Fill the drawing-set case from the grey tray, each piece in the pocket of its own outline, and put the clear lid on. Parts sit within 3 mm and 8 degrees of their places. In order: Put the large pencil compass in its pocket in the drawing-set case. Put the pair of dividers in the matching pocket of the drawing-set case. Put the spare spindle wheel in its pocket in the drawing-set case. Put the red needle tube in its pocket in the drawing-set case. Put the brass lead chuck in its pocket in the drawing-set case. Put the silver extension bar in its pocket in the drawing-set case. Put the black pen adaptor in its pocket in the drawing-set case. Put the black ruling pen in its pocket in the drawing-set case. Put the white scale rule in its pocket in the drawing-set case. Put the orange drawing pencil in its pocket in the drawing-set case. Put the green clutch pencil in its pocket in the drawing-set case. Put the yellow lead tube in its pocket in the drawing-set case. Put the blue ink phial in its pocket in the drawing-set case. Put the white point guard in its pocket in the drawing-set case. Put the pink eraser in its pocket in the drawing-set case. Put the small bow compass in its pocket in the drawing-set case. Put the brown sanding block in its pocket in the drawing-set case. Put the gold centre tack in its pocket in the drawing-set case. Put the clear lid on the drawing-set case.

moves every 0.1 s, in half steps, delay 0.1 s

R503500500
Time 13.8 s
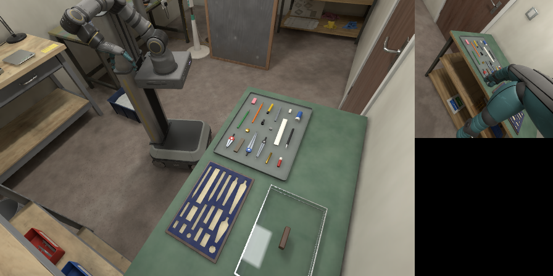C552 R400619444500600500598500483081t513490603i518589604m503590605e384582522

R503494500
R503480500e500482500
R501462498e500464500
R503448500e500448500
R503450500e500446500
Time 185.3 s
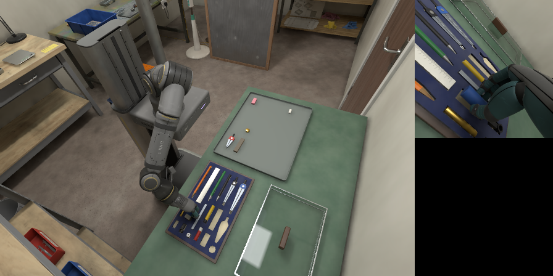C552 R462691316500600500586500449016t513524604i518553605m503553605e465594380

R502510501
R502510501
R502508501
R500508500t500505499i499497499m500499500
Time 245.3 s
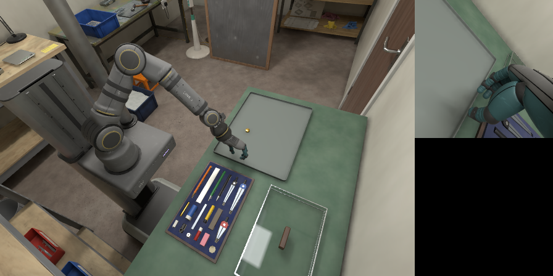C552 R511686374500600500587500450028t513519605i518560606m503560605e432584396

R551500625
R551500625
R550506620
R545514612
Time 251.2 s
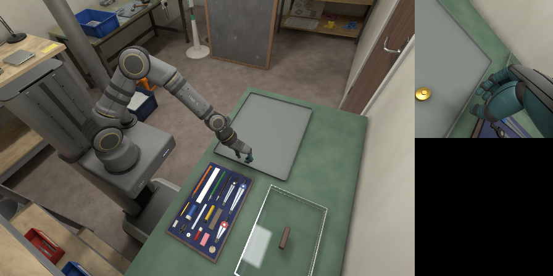C552 R515686368500600500587500450022t512522604i518556606m504557605e436584392

R511526576
R506542549
R503536522
hold
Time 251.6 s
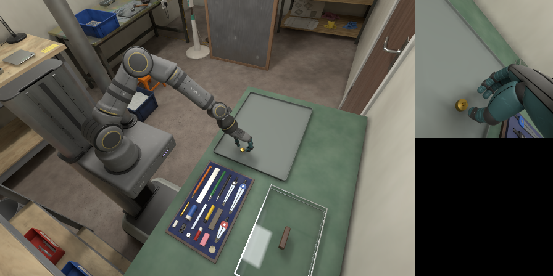C552 R517689382500600500587500450028t513519604i518560605m503559605e435590400

hold
R500500500
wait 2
R499504497
R499510497500502500500
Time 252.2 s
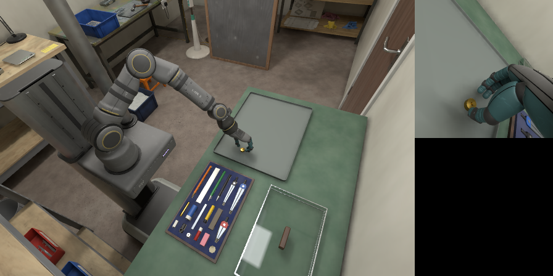C552 R517692383500600500587500450028t513519604i518560605m503559605e436592401

R499518497
R501522498
R501520498
R501516498
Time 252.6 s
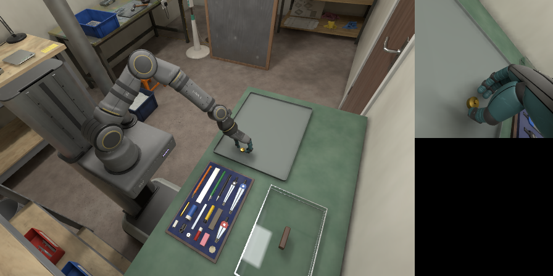C552 R517694383500600500586500449028t513519604i518560605m503559605e436594402

hold
hold
hold
Rt500504500i500497500m500496500
Rt500505500i500496500m500495500
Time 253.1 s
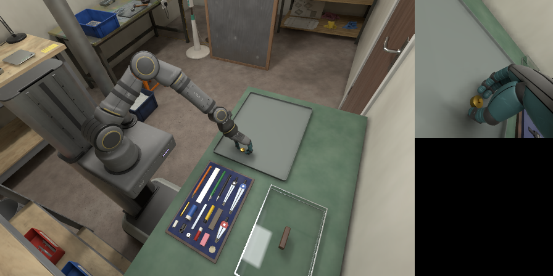C552 R517696383500600500586500449028t513519604i518559605m503559605e437595403

Ri500496500m500495500
Rt500504500i500495500m500495500
Ri500495500m500495500
Rt500503500i500495500m500495500
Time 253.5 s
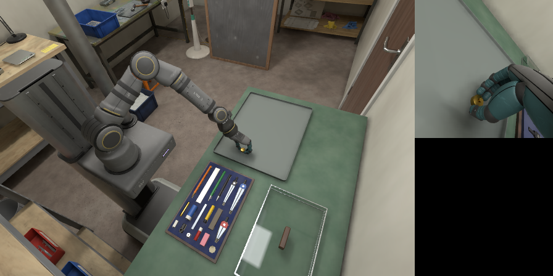C552 R517696383500600500586500449018t513524604i518555605m504554605e437595403

Rt500499500i500501500m500495500
Rt500503499i500498499m500499499
Rt501508498i500496499
Rt501507498i500497499
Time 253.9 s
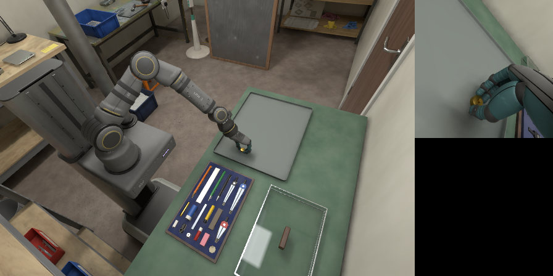C552 R517696383500600500586500449016t513523605i518553605m503550606e437595403

Rt500505499
hold
Rm500498499
hold
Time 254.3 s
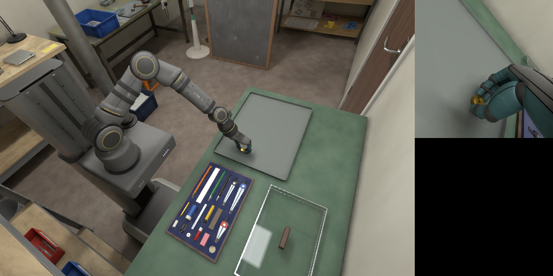C552 R517696383500600500586500449014t513525604i518553605m503551605e437595403

hold
R499492497
R499482496
R495468485
R489460471i499496499m500499500
